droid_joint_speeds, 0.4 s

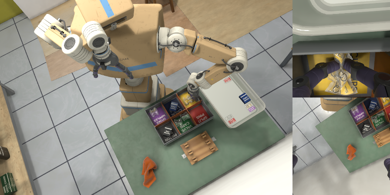R joints 154 -18 -124 51 69 108 -146, 254 44 618, 9 0 -100, 0 100 0, 126, tips 0 -74 146, 0 74 147. L joints 34 75 -106 126 -26 -46 -32, 90 379 22, 0 1 -100, 83 56 1, 2, tips 0 10 146, 0 -8 144. Torso joints 646. Base. Camera 658 331 1440, -36 -16 -92, -10 99 -13

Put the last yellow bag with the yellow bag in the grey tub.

[0.00, 0.00, 0.00, 0.00, 0.00, 0.00, 0.00, 0.00, 0.000, 0.000, 0.000, 0.000, 0.000, 0.000, 0.00, 0.00, 0.00, 0.00, 0.00, 0.00, 0.00, 0.71, 0.000, 0.073, 0.013, 0.000, -0.083, 0.018, 0.000, 0.000, 0.000, 0.000]
